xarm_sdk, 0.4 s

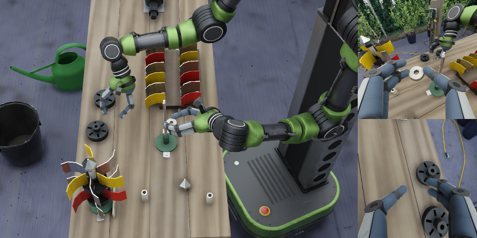R 667 -212 74, 49 30 -82, 81 -52 29, 41, tips 0 -30 146, 12 29 147, -12 29 147. L 540 31 264, 70 -60 -39, -70 -67 -23, 29, tips 0 20 145, 12 -31 147, -12 -22 147. Base. Camera 873 844 1543, -23 -52 -82, -91 41 -1
right.set_servo_cartesian([666.8, -211.6, 74.4, 160.5, -29.5, 67.3])
right.set_gripper_position(279)
right.move_thumb(0.0, -29.8, 145.7)
right.move_index(11.5, 28.8, 146.7)
right.move_middle(-11.5, 28.8, 146.7)
left.set_servo_cartesian([539.6, 30.5, 264.0, -149.6, -62.9, -73.7])
left.set_gripper_position(197)
left.move_thumb(0.0, 19.8, 144.6)
left.move_index(11.5, -30.7, 146.6)
left.move_middle(-11.5, -22.3, 146.8)
base.move(0.0, 0.0, 0.0)

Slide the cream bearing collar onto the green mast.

right.set_gripper_position(280)
right.move_thumb(0.0, -30.1, 145.7)
right.move_index(11.5, 28.7, 146.8)
right.move_middle(-11.5, 28.6, 146.8)
left.set_servo_cartesian([529.8, -46.8, 317.3, -149.5, -63.3, -74.1])
left.set_gripper_position(92)
left.move_thumb(0.0, 17.4, 144.2)
left.move_index(11.5, -30.9, 146.6)
left.move_middle(-11.5, -17.2, 145.6)
base.move(0.0, -0.1, 0.0)
